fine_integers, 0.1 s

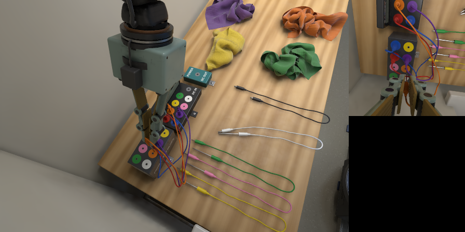R 1027 441 179, 0 40 -92, -100 0 0, 10. Base. Camera 825 552 615, 34 -36 -87, -87 -47 -14
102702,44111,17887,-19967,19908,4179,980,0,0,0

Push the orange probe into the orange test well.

103411,44657,17987,-19918,19864,4171,20,-11,1,-1
